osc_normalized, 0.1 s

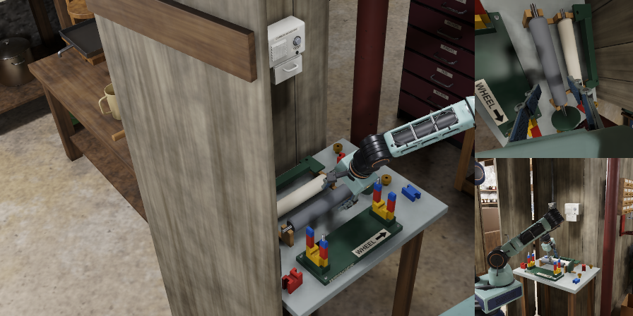R 567 105 871, 46 7 -88, 88 12 47, 66. Base. Camera -433 871 2114, 69 -32 -65, -48 -87 -8

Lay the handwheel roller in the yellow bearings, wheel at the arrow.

[0.009, 0.000, -0.019, 0.000, 0.000, 0.000, 0.04, 0.000, 0.000, 0.000]
